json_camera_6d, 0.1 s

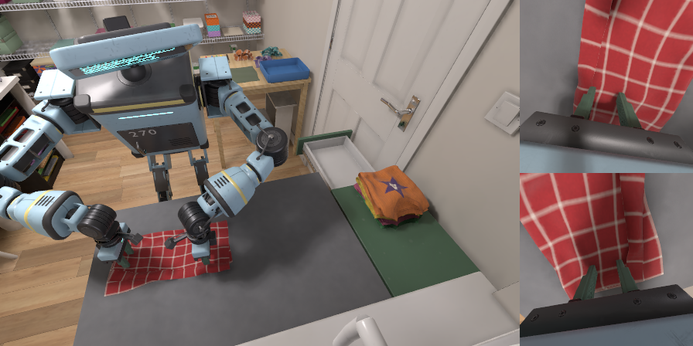R -437 281 794, 1 72 69, 10 69 -72, 36. L -179 273 802, 0 72 70, -18 -69 71, 39. Base. Camera 1553, 0 -69 -73
{"right": {"position": [-0.437, 0.281, 0.794], "rotation": [0.994, -0.080, 0.069, 0.105, 0.686, -0.720], "gripper": 0.036}, "left": {"position": [-0.179, 0.273, 0.802], "rotation": [-0.984, 0.124, -0.129, -0.179, -0.686, 0.706], "gripper": 0.039}, "base": [0.000, 0.000, 0.000]}

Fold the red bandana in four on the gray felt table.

{"right": {"position": [-0.435, 0.285, 0.798], "rotation": [0.995, -0.074, 0.062, 0.096, 0.696, -0.712], "gripper": 0.036}, "left": {"position": [-0.173, 0.276, 0.807], "rotation": [-0.984, 0.128, -0.127, -0.180, -0.691, 0.700], "gripper": 0.039}, "base": [0.000, 0.000, 0.000]}
